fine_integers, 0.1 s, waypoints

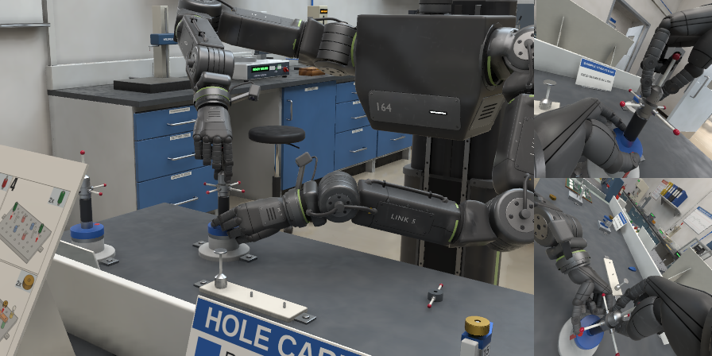R 502 -160 141, 1 0 -100, 71 70 1, 0, tips 6 31 104, 22 49 106, 5 38 58, -9 34 52, -18 34 47. L 498 -153 60, -11 -91 -41, -99 14 -2, 23, tips 12 -14 104, 13 -64 106, 5 -37 62, -8 -34 56, -18 -33 50. Base. Camera 1348 604 416, -76 -60 -24, -62 78 1
50214,-16044,14083,12113,28916,124,15,554,3052,10420,2165,4862,10618,544,3793,5794,-853,3407,5249,-1825,3377,4667,49751,-15299,6024,13799,-16085,9232,2311,1243,-1442,10447,1254,-6356,10628,528,-3670,6227,-813,-3386,5554,-1814,-3294,5010,0,0,0

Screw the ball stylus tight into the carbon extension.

50321,-16122,13991,12011,29031,94,0,1615,4049,10001,1635,3668,10014,544,3791,5751,-859,3408,5221,-1764,3378,4576,49854,-15352,4791,14135,-15945,8795,3079,1143,-1340,10447,451,-7538,10508,524,-3679,6287,-818,-3315,5552,-1804,-3299,5011,-13,2,-3
